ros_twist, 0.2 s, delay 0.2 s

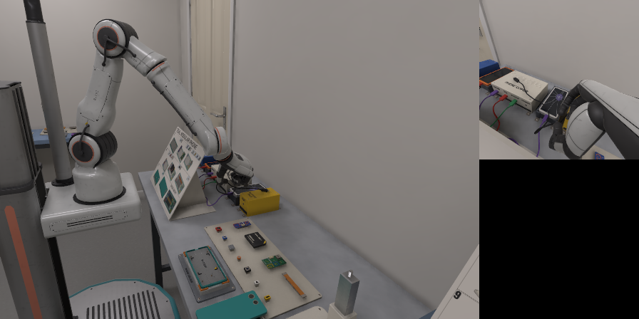R 531 -78 115, -4 41 -91, 100 9 0, 7, tips 24 46 154, 25 88 157, 9 61 105, -14 57 94, -30 55 85. Base. Camera 96 -1029 590, 42 84 -33, 90 -44 4

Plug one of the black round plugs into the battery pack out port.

twist: {linear: {x: 0.043, y: -0.020, z: 0.004}, angular: {x: 0.14, y: 0.44, z: -0.33}}
gripper: {position: 0.007}
thumb: {thumb_x: 0.000, thumb_y: 0.000, thumb_z: 0.000}
index: {index_x: 0.000, index_y: 0.000, index_z: 0.000}
middle: {middle_x: 0.000, middle_y: 0.000, middle_z: 0.000}
ring: {ring_x: 0.000, ring_y: 0.000, ring_z: 0.000}
little: {little_x: 0.000, little_y: 0.000, little_z: 0.000}
cmd_vel: {linear: {x: 0.000, y: 0.000}, angular: {z: 0.00}}
